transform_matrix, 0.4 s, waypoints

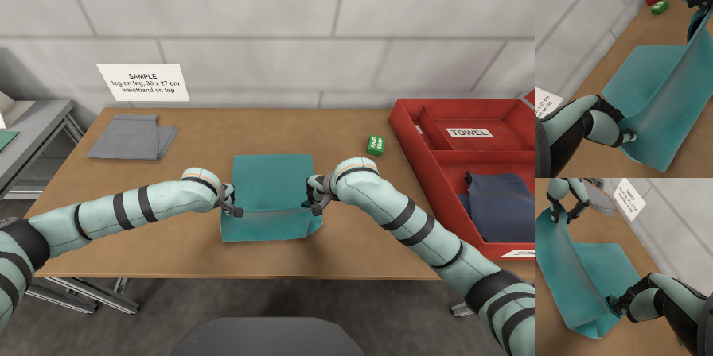R 438 -119 938, -7 0 -100, 93 35 -6, 0, tips 11 42 102, 17 38 103, 3 46 106. L 435 105 904, -13 -1 -99, -98 17 12, 0, tips 14 -30 105, 18 -43 106, 4 -37 105. Base. Head 0 49. Camera 91 0 1466, 63 0 -78, 0 -100 0
right matrix: -0.351 0.934 -0.066 0.438 0.936 0.352 -0.004 -0.119 0.019 -0.063 -0.998 0.938; gripper: 0.000; thumb: 0.011 0.042 0.102; index: 0.017 0.038 0.103; middle: 0.003 0.046 0.106
left matrix: -0.165 -0.978 -0.125 0.435 -0.986 0.167 -0.006 0.105 0.027 0.123 -0.992 0.904; gripper: 0.000; thumb: 0.014 -0.030 0.105; index: 0.018 -0.043 0.106; middle: 0.004 -0.037 0.105
base: 0.000 0.000 0.000
head: 0.001 0.848

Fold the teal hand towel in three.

right matrix: -0.080 0.993 -0.082 0.470 0.997 0.079 -0.008 -0.121 -0.002 -0.082 -0.997 0.907; thumb: 0.018 0.072 0.080; index: 0.015 0.019 0.091; middle: 0.004 0.029 0.096
left matrix: -0.164 -0.969 -0.187 0.465 -0.986 0.167 -0.004 0.105 0.036 0.184 -0.982 0.873; thumb: 0.019 -0.073 0.079; index: 0.015 -0.016 0.089; middle: 0.005 -0.025 0.096
head: 0.003 0.847
